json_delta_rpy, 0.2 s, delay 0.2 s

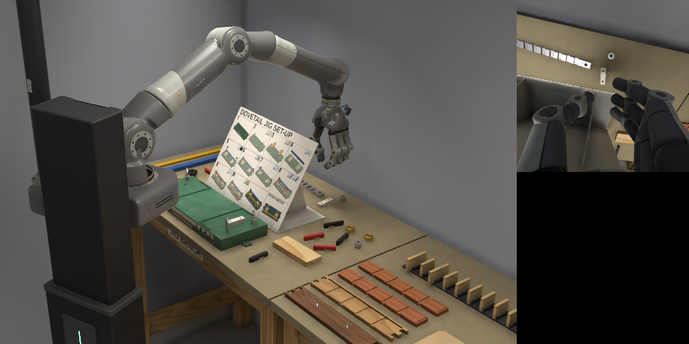R 733 -237 169, -1 1 -100, -25 -97 0, 29, tips 0 -28 176, 30 25 178, 0 25 178, -30 25 178. Base. Camera -1190 -1150 1053, 78 48 -40, 52 -85 0

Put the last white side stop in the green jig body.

{"arm": {"position": {"x": -0.3, "y": -0.2, "z": -37.6}, "rotation": {"roll": -0.3, "pitch": 0.2, "yaw": -0.3}}}
